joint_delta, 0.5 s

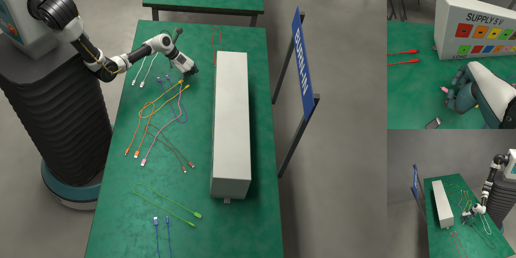R joints 12 6 71 -34 -66 107, 490 -386 28, 37 0 -93, -1 -100 0, 2, tips 18 34 104, 19 58 104, 7 44 73, -10 40 64, -21 39 59. Torso joints 439. Base. Camera -530 -1156 1344, 47 34 -82, 62 -79 3

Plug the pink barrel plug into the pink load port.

R523507509545411330509t499494503i498507504m500500501r500500501l500500500
